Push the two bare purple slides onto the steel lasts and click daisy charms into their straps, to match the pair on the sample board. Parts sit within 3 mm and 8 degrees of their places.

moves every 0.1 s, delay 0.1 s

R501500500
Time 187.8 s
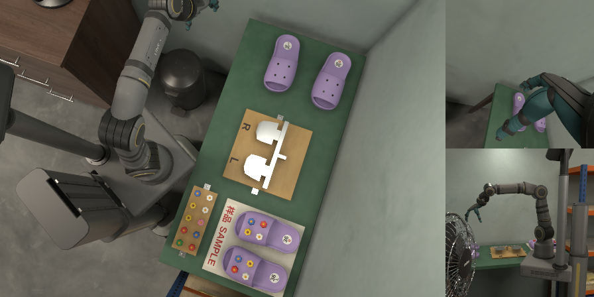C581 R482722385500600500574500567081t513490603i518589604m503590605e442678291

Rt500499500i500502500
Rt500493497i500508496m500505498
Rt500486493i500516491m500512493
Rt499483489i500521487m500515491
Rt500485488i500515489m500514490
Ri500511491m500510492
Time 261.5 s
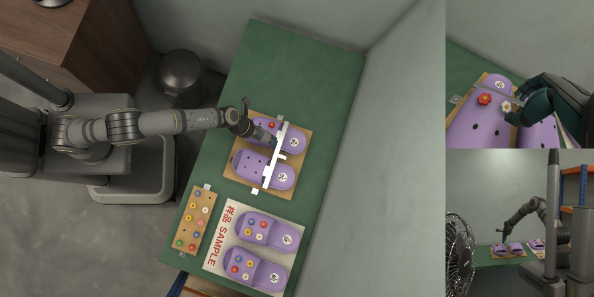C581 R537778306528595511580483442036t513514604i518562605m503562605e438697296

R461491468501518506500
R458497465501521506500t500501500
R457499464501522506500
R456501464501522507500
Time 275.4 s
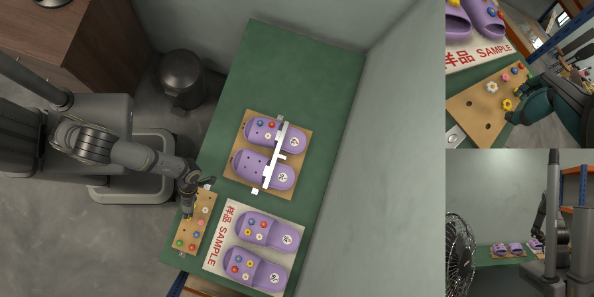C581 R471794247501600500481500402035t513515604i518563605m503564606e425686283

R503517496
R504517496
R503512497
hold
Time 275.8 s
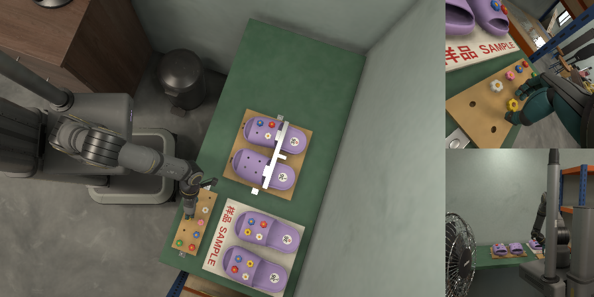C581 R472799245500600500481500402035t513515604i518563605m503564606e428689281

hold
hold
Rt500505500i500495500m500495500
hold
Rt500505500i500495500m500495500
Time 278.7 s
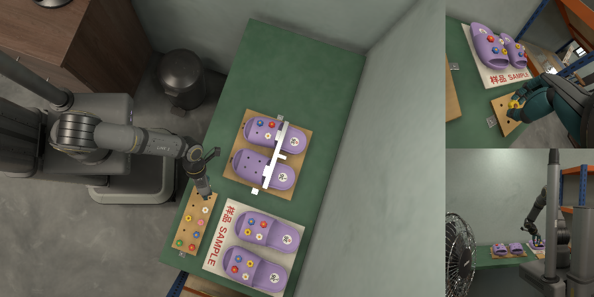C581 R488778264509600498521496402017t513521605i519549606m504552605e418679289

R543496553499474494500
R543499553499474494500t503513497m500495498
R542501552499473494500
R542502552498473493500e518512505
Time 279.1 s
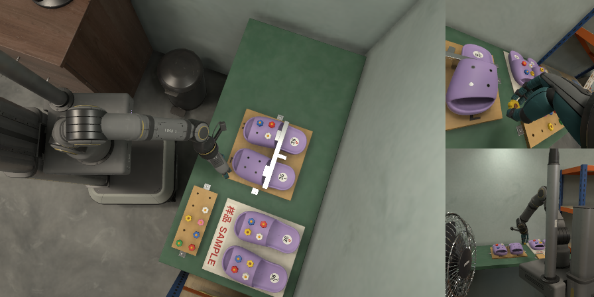C581 R503776282516599500550492414016t513521605i519549606m504551605e421681293

R543503552498473493500
R542504550499474493500
R540505548499475494500
R535505542499478495500
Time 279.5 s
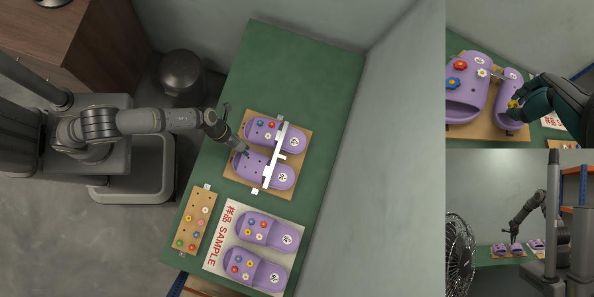C581 R518777300522597504573486434016t514521605i519549606m504551605e427685295

R527504532499483496500
R518502521500489497500
R510501510500494498500
hold
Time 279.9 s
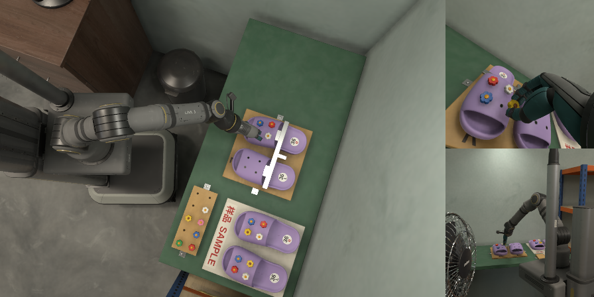C581 R527779311525597507584482449016t514521605i519549606m504551605e433690297

hold
hold
hold
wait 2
R500499498
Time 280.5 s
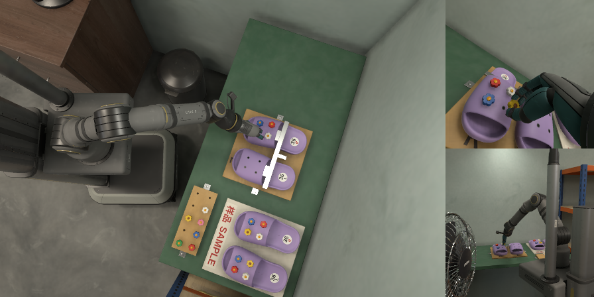C581 R527779311526596508585482450016t514521605i519549606m504551605e434691297

hold
hold
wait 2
R503507501501501500500
R507514502501503500500
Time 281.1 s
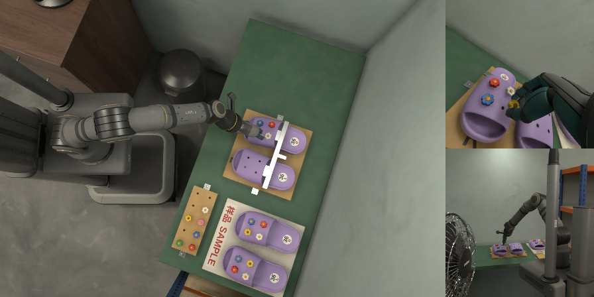C581 R527779311526596508585481450016t514521605i519549606m504551605e433691297

R508517502501503500500
R507515501501503499500
R504511501
R503508501
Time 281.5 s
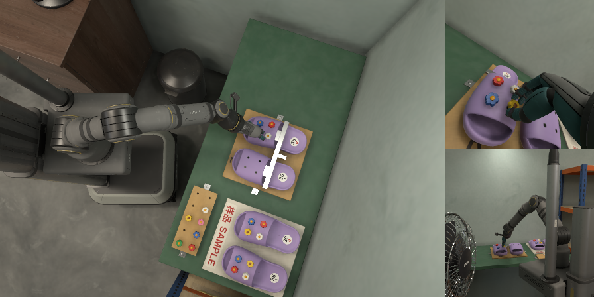C581 R529784311526596508583482447016t514521605i519549606m504551605e437695298

R502506501
R501503500
Rt500513497i498491497
hold
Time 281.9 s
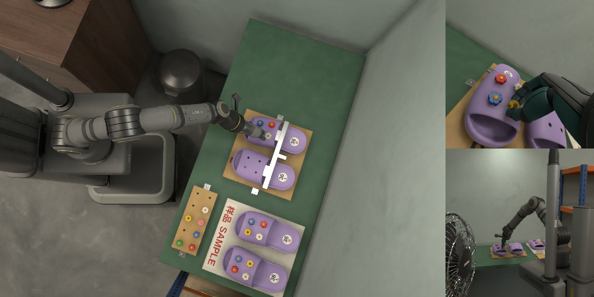C581 R530786312527596508583482447016t514521605i519549606m504551605e438696298

hold
hold
R501504499t501516495i499488496m500495497
R502507500t502524492i499484494m500492496
R503510500t502526490i499482492
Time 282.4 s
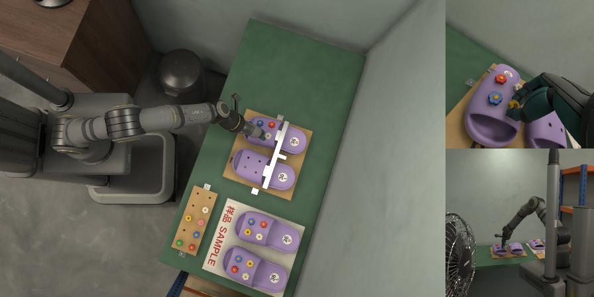C581 R530786312527596508583481447016t514521605i518549606m504551605e438696298

R503512500t502527491
R503513501t502526491i496484493
R504513500500500501500t502525491i493487494
hold
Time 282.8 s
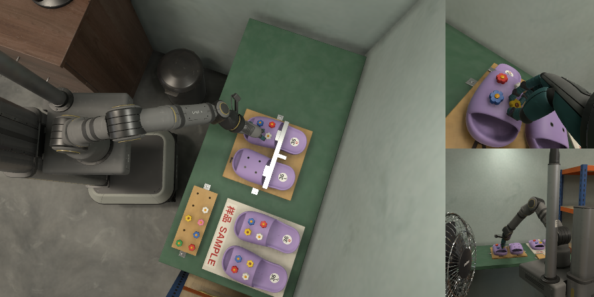C581 R530787312527596508583481447012t513523604i523544605m503551604e439697298

Ri498484492m501491497
hold
hold
R501509496t503513497i500492497m501495499
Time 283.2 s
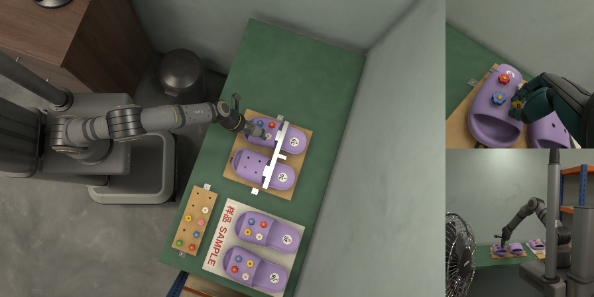C581 R531787313527596508583481447013t510523604i518545605m503553605e440698298

R500505495t499500500i502499500m500500501
R499502494t499499500i503502501m500502501
R499499495t498498500i501503500m500502500
R498496496t499498500i501503500m500503500
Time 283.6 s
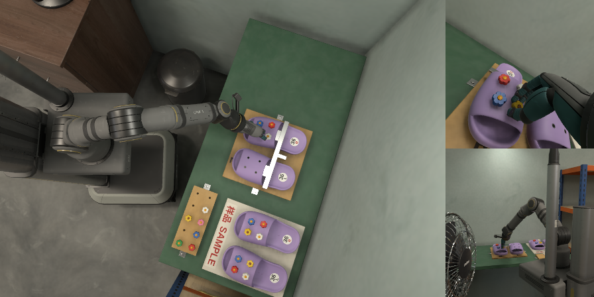C581 R531787312527596508583482447014t512522604i519545605m503553605e439698298

R498492497t499498500i501504500m500503500
R496485497t500492500i501515500m500509500
R493477495500501500500t500491499i499515500
R485474485501505501500t501493500m500506500
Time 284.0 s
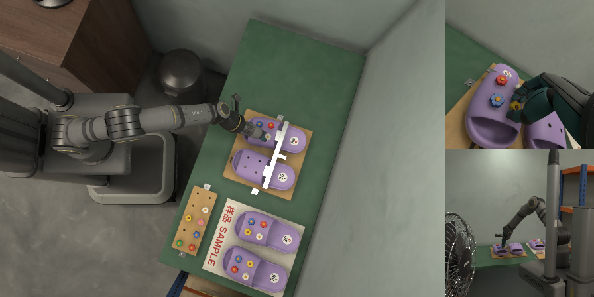C581 R530785311526596508583482447023t512518604i520551605m503557605e438696298

R477476473501510503500t501499500
R471483460501516505500t501503500i499502500
R468490452501520506500
R466495446501522506500t500502500
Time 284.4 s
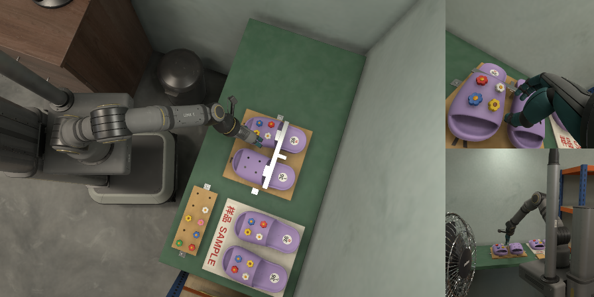C581 R524777304525597507578484439037t512513604i519563605m503563605e431688296

R465498445501523506500
R465499444501523507500
R465501444502524507500
R466502445502523507500e489494486
